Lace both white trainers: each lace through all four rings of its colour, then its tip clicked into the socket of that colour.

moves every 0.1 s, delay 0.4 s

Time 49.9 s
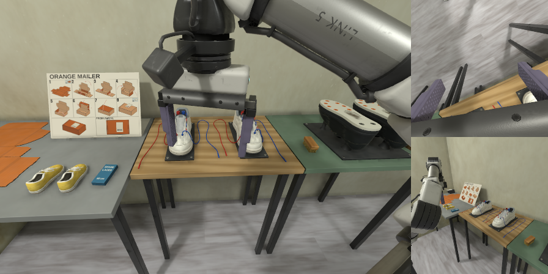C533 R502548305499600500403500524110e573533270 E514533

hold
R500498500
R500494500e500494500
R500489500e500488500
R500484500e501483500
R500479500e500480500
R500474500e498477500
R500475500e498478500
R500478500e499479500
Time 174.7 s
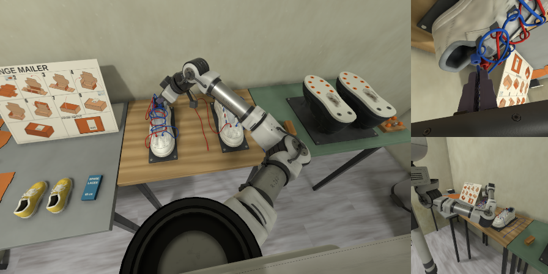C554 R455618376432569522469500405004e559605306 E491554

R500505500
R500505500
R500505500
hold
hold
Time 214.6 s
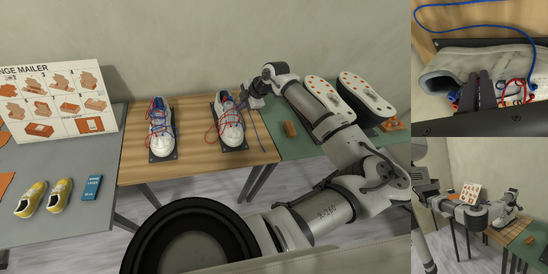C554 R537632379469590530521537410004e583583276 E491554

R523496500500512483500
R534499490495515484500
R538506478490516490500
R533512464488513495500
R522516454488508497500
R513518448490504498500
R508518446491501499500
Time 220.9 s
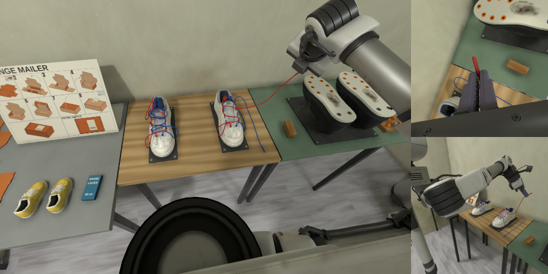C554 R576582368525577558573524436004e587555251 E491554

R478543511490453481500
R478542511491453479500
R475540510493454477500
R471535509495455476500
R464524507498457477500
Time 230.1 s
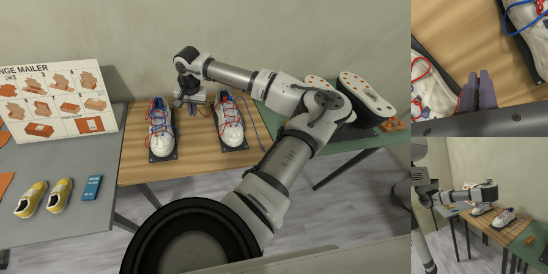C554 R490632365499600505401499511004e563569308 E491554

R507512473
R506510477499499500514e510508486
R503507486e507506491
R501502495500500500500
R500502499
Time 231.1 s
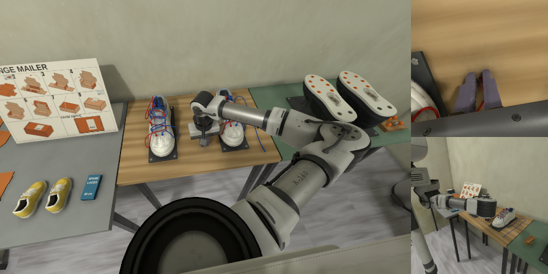C554 R501655347500600500402500478018e573579296 E491554

R498490505479500495500
R498494505474500495500
R498497505471501494500
R498498505471501493500e457502536
R498498504474500494500e456495533
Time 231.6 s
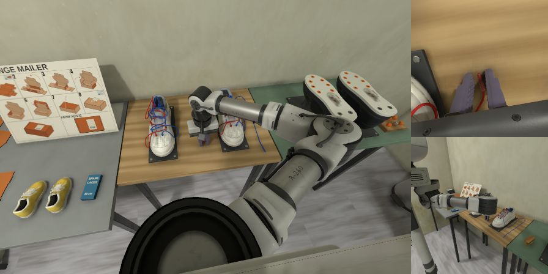C554 R500653348503599489402500478018e569578301 E491554

R498497504478500495500e460492526
R499498503487500497500e474494516
hold
hold
hold
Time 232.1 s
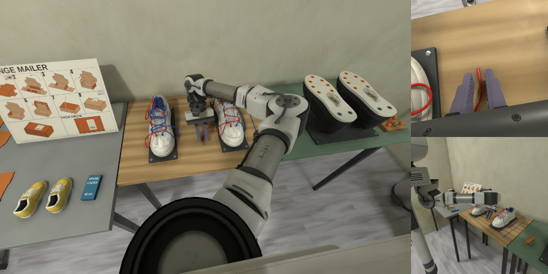C554 R499652350513581442402500478018e549578319 E491554

R501507501500500500497
R502513501
R501510500
R501504500501500499483
R501503500
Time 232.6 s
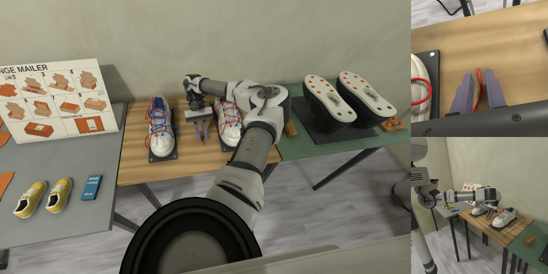C554 R499651351515573433402500478018e543577323 E491554

hold
hold
hold
hold
hold
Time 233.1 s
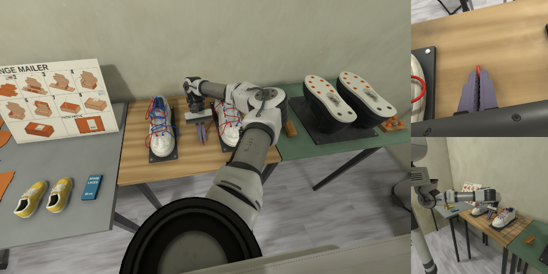C553 R499654351515573433402500478004e542579324 E491554

hold
R502489500510500502500
R502475501519501504500
R503462504526502506500
R504458510529503506500
R507460522531504506500
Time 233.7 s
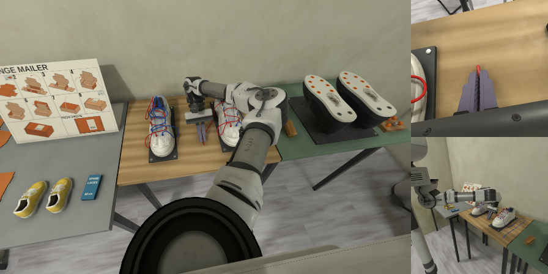C554 R499654351515574434402500478004e542578324 E491554

R511463532532504506500
R513465537533504505500
R513466538533504505500
R514466538533504504500
R516468537532505504500
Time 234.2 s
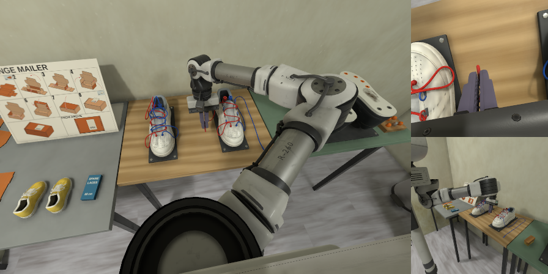C554 R502634358504598480401501484004e560560309 E491554

R520477533531504503500
R525486528530503502500
R529495522528503501500
R528501516524503501500e520527474
R520508510516502501500
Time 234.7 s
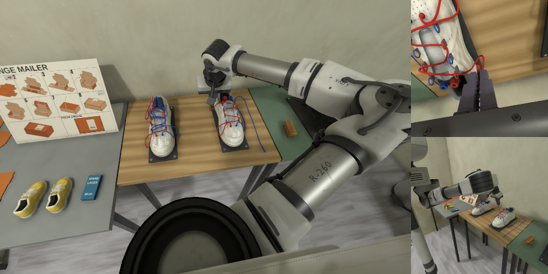C554 R510617378497592539400500493004e572551292 E491554

R510513505508501500500
R504510502
R501504501
R501501500500500500500
hold
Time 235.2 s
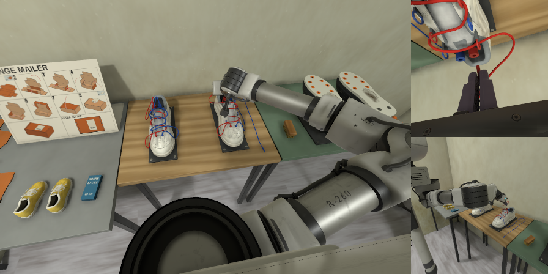C554 R522617387498569572400500497004e581561278 E491554

hold
hold
hold
hold
hold
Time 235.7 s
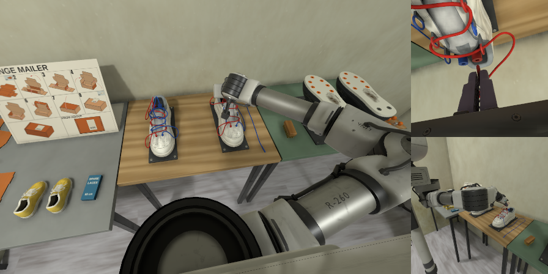C554 R523618387498568573400500498004e582563277 E491554

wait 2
R500503500501500500500
R499505500502500500500
R499506500
R500505500
R501505500
R501505500
hold
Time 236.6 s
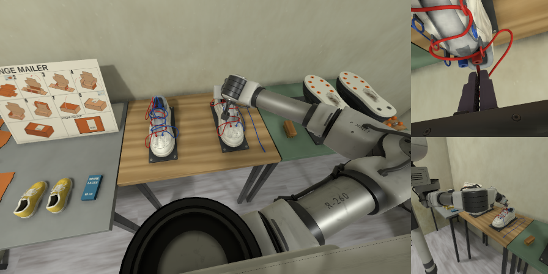C554 R522619387498567574400500497004e582565277 E491554

hold
hold
R500505500
R500510500
R500511500
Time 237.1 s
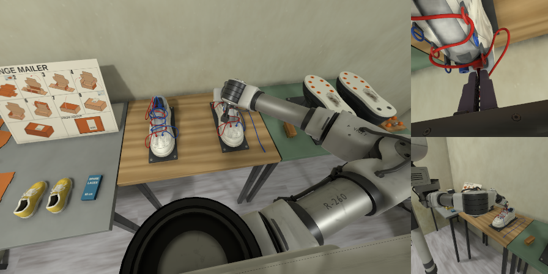C554 R522622387498567574400500498004e583567277 E491554

R500512500
hold
R500512501
hold
hold
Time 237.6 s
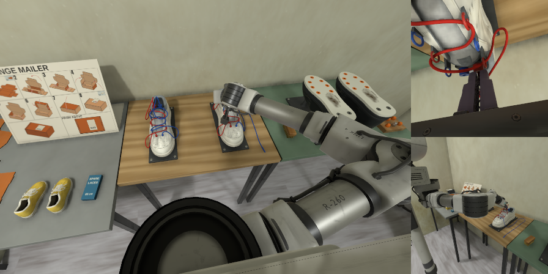C553 R522623387498565576400500497004e583569277 E491554

hold
R500506501
R500501501
R500500501
R500501501499500499510
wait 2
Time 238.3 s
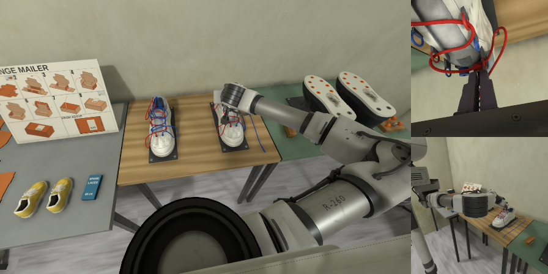C553 R522623387498566575400500498004e583569277 E491554

hold
hold
hold
hold
R500491489
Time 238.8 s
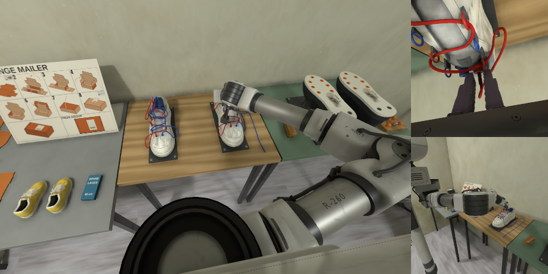C554 R522623387498567574400500498014e583568277 E491554

R504481478498500500503
R517479468491500500500
R530482463482500500504e501455466
R539489461476500500500e498459468
R543497460473500500503e497471475
R545511460472500500500e499487484
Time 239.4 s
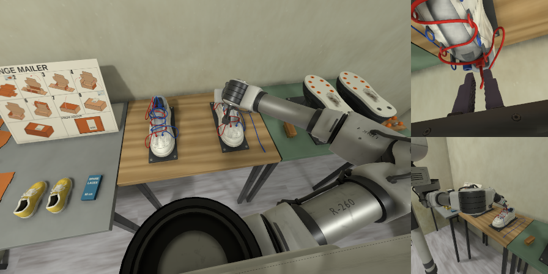C554 R524618381499569573400501498014e584564274 E491554

R545525461472500499500e503505493
R543537463473500499500e505515500
R540544466475500499503
R533548473480500499500
R524548480486500499500
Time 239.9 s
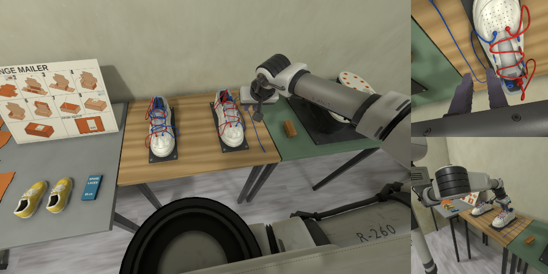C554 R545618360499593536400500497021e583547259 E491554

R513544489492500500500
R505535496
R501520499
R500507500500500499500
hold
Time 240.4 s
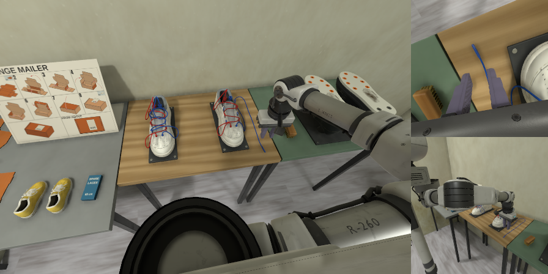C554 R562641346500600501400500497024e586556261 E491554

hold
R497509501500489500495
R495518501500481500500
R496520501500485500500
R498516501500494500500
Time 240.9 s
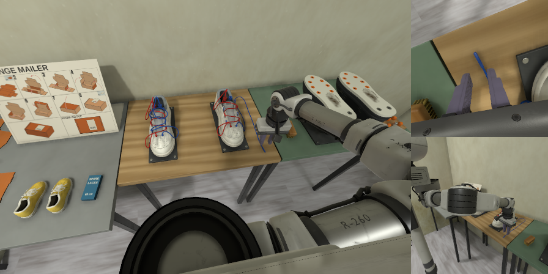C554 R562649345500600500400500496024e586561263 E491554

R500509500
R500503500500500500481
hold
hold
hold
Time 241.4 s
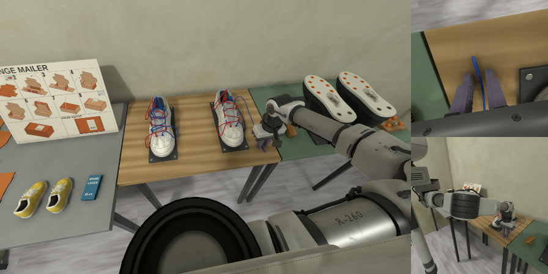C554 R561656346500600500403500477019e586565265 E491554

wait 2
R501486503502512500500
R499469507505526501500
R494459511509538504500
R488460514511546506500
R484467517512549509500
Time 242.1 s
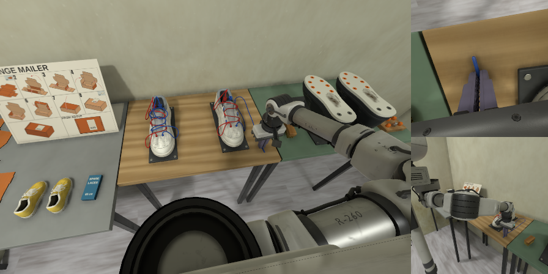C554 R560656346500600500403500477004e586566265 E491554

R480475518512550512500
R476481516511551514500
R473486513510550515500
R468491510508547516500
R465495509506542516500
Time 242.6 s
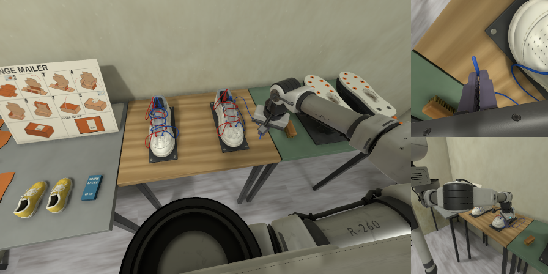C554 R556638352497599516411490544004e586557260 E491554

R466498508504527512500
R470500506502511506500
R482500503
R494500501
hold
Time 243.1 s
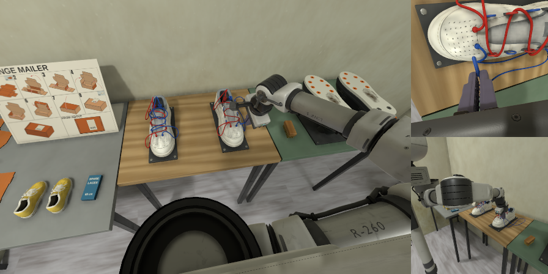C554 R541631359494594535482465592004e585554261 E491554

hold
hold
hold
R498503505500502496500
R497507510501504492500
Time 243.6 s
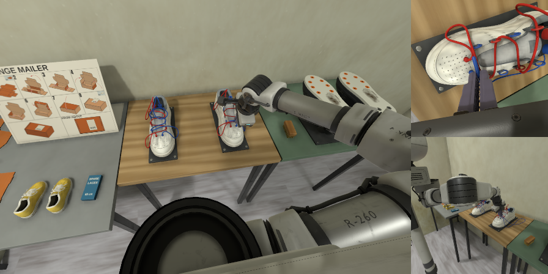C554 R533631360492593537492462592004e584554265 E491554

R497508509501505489500
R498507505501505488500
R498503502500502491500
R496501501497498496500
R492501501494495501500
R489502502493492504500
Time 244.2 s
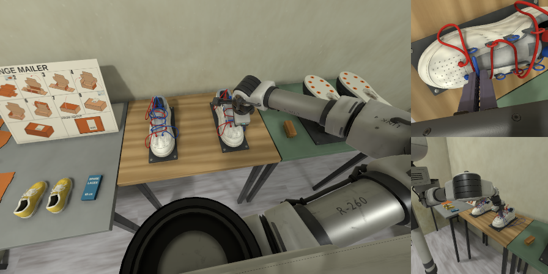C554 R532634363503593537493463593004e582552272 E491554

R488503502492491507500
R488503501491491509500
R490502500494493509500
R494500500498496507510
R496500500500499505506
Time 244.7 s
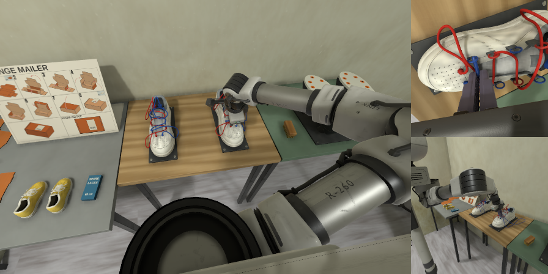C554 R529635364507595532487469594004e578550278 E491554

hold
hold
hold
hold
R497499499
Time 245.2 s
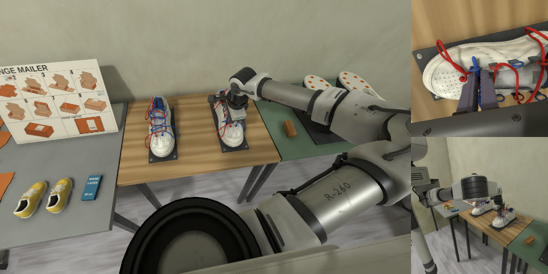C554 R526635364493597524480476595013e580555279 E491554

R498495497
R499490495501500501503
R497490494507500501500
R495494495513499502500
R496498497510500502500
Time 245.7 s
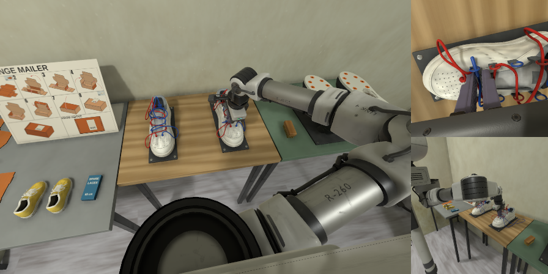C554 R526635364493597523481476595010e580555279 E491554

R499500499504500502500
hold
R500500500
hold
hold
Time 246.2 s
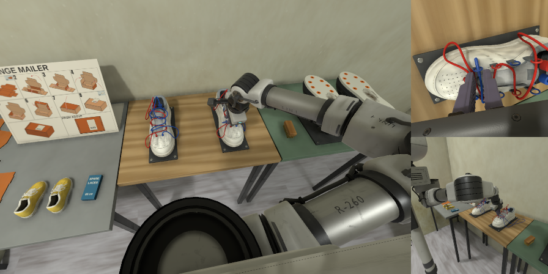C554 R524632362491593535481463591013e582554272 E491554

R490501497502504490500
R481502496504508481500e481482535
R482507499505507480500e482498540
R491512504504506485500e485506534
R499512505502504492500e491507521
